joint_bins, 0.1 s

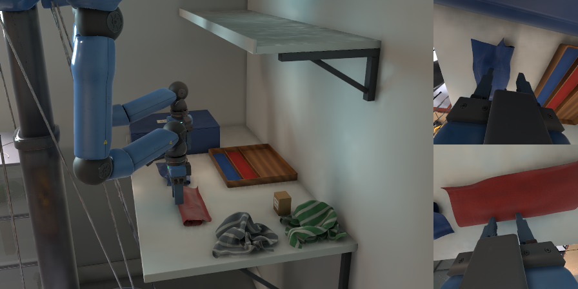R joints -37 -17 113 0 -96 41, 283 -65 30, 1 0 -100, -8 -100 0, 43. L joints 8 -9 116 0 -107 78, 370 254 80, 0 0 -100, 100 -8 0, 51. Torso joints 746. Base. Camera 14 -1373 709, 28 89 -35, 95 -30 -1

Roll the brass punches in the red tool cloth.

128 128 131 128 125 128 117 128 128 128 128 128 128 139 128 128 128 128
